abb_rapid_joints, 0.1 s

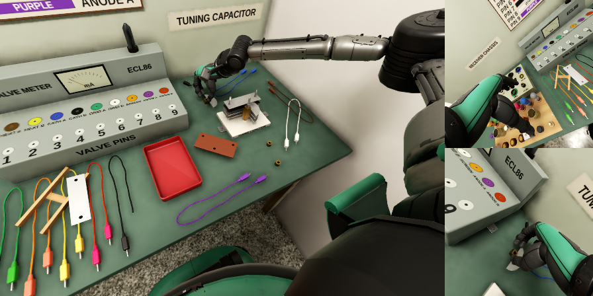R joints 102 57 -112 92 73 -34 26, 611 -249 837, 4 0 -100, 94 34 4, 22, tips 15 28 124, 24 65 125, 6 66 125, -10 41 65, -22 39 58. L joints 85 127 -51 140 105 -66 20, 320 378 1071, 0 0 -100, -100 0 0, 96, tips 15 12 123, 21 -106 124, 4 -106 125, -13 -107 122, -28 -104 102. Torso joints 221. Base. Head -28 47. Camera 134 -37 1260, 49 -32 -81, -46 -89 7
T_ROB_R: MoveAbsJ [102.2,56.6,-112.3,91.7,73.4,-33.6,26.2], vmax, fine, tool0;
T_ROB_R: g_MoveTo 22.2;
T_ROB_R: Set_thumb [15.3,28.3,124.4];
T_ROB_R: Set_index [23.9,64.8,125.3];
T_ROB_R: Set_middle [5.8,66.1,125.2];
T_ROB_R: Set_ring [-9.8,40.6,65.0];
T_ROB_R: Set_little [-21.8,39.4,58.3];
T_ROB_L: MoveAbsJ [85.1,127.5,-51.4,140.2,105.1,-65.5,19.6], vmax, fine, tool0;
T_ROB_L: g_MoveTo 96.0;
T_ROB_L: Set_thumb [15.1,12.0,123.1];
T_ROB_L: Set_index [21.1,-105.7,124.2];
T_ROB_L: Set_middle [4.0,-106.2,125.3];
T_ROB_L: Set_ring [-12.5,-106.9,121.5];
T_ROB_L: Set_little [-28.1,-104.4,102.2];
Set_torso [220.9];
Set_base [0.0,0.0,0.0];
Set_head [-27.6,47.0];

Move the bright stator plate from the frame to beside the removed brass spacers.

T_ROB_R: MoveAbsJ [102.6,56.9,-112.0,92.1,73.8,-34.3,26.0], vmax, fine, tool0;
T_ROB_R: g_MoveTo 22.1;
T_ROB_R: Set_thumb [15.3,27.8,124.4];
T_ROB_R: Set_index [24.0,65.0,125.4];
T_ROB_R: Set_middle [5.8,66.0,125.6];
T_ROB_R: Set_ring [-9.8,40.6,65.8];
T_ROB_R: Set_little [-21.2,39.5,58.9];
Set_base [-0.1,0.0,0.0];
